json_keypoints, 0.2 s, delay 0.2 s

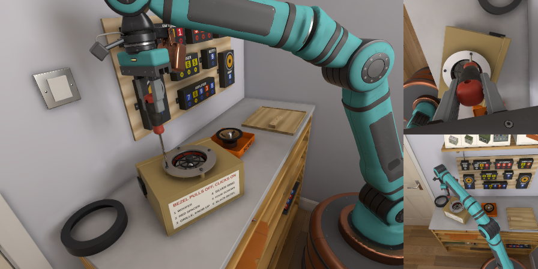R 699 453 1143, -1 0 -100, 99 -15 -1, 30. Camera 377 824 1301, 43 -78 -46, -90 -43 -10
{"arm": {"points": [699.2, 453.3, 1263.0, 673.7, 457.1, 1143.2, 723.4, 449.6, 1142.9]}}

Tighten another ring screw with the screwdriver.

{"arm": {"points": [697.5, 453.2, 1264.0, 684.4, 437.2, 1144.0, 710.1, 469.4, 1144.0]}}
